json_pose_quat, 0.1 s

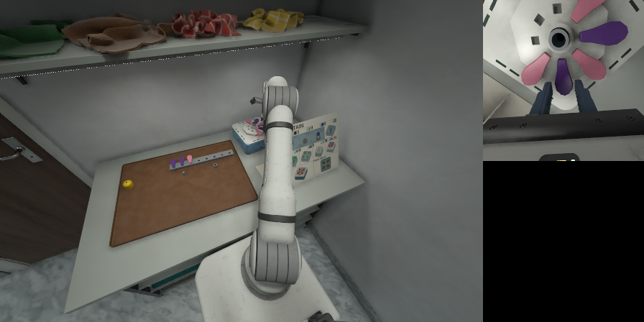R 665 -340 123, 0 0 -100, 74 -67 0, 35. Base. Camera -4 117 706, 61 -28 -74, -41 -91 0
{"arm": {"position": [0.665, -0.340, 0.123], "rotation": [0.001, -0.913, -0.407, 0.001], "gripper": 0.035}, "base": [0.000, 0.000, 0.000]}

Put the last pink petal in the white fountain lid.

{"arm": {"position": [0.667, -0.325, 0.152], "rotation": [0.001, -0.899, -0.439, 0.001]}}
